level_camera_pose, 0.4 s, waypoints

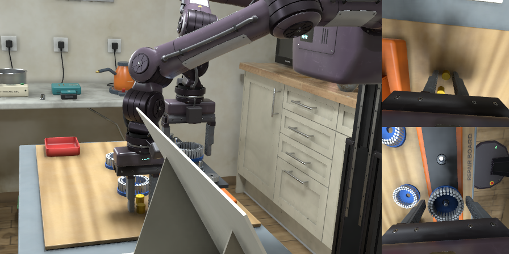R 8 337 1083, 0 100 0, 95 0 32, 92. L -81 409 931, 0 100 0, -95 0 -32, 32. Base. Camera 435, 1 25 97, 100 -5 0
R502584521500600500595500532092 L480602483500600500405500468032 B500500500

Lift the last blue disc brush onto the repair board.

R502584521500600500595500532068
